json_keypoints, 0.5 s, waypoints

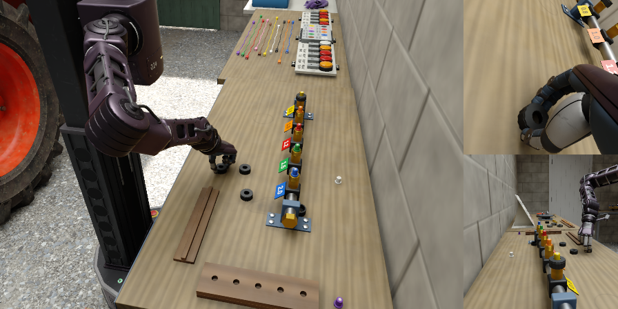R 335 -132 856, 0 0 -100, 53 85 0, 28, tips 13 19 104, 20 59 105, 5 60 105, -8 34 51, -18 34 46. Base. Camera 512 -911 1495, -15 79 -60, 98 19 0
{"arm": {"points": [335.3, -132.4, 975.5, 322.9, -152.5, 855.5, 348.1, -112.0, 855.6], "thumb": [13.2, 19.0, 104.4], "index": [19.5, 59.1, 105.1], "middle": [5.4, 59.6, 105.0], "ring": [-8.3, 33.7, 50.8], "little": [-17.8, 33.8, 46.0]}, "base": [0.0, 0.0, 0.000]}

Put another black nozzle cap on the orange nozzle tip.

{"arm": {"points": [363.7, -103.5, 1014.9, 355.1, -117.5, 894.9, 372.7, -89.2, 895.0], "thumb": [13.6, 27.6, 102.7], "index": [19.4, 55.2, 104.2], "middle": [5.4, 54.8, 103.7], "ring": [-8.2, 34.7, 47.6], "little": [-18.0, 34.0, 42.9]}, "base": [-0.1, 0.1, 0.000]}
